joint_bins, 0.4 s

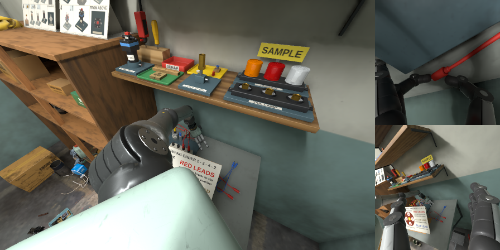R joints -16 51 52 142 -53 29 -165, 408 -221 576, 51 86 -7, 80 -50 -34, 126, tips 0 -75 145, 23 74 147, 0 74 147, -23 74 147. L joints 39 54 -52 28 -51 12 -45, 510 636 3, 33 -14 -93, 16 98 -9, 23, tips 0 22 128, 23 -101 131, 0 -19 131, -23 -102 129. Torso joints 939. Base. Head 61 43. Camera 94 73 811, 35 64 -68, 88 -48 0

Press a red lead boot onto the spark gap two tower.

128 128 127 128 128 128 128 255 128 128 128 128 128 128 128 128 128 128 128 128 123 131 131 133 129 128 129 55 128 128 128 128 128 128 128 127 129 128 128 128 128 128 128 128 128 128
